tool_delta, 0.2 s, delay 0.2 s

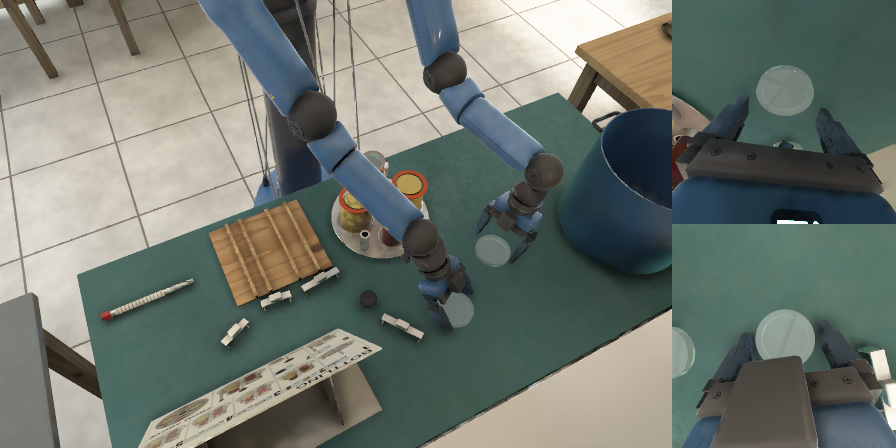R 265 994 437, 45 84 -30, -56 1 -83, 94. L 377 967 589, -19 97 -17, 66 0 -75, 94. Base. Camera 1013, 0 83 55, 100 0 0

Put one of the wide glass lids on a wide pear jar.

R500499500500500500460 L500500500 B500500500
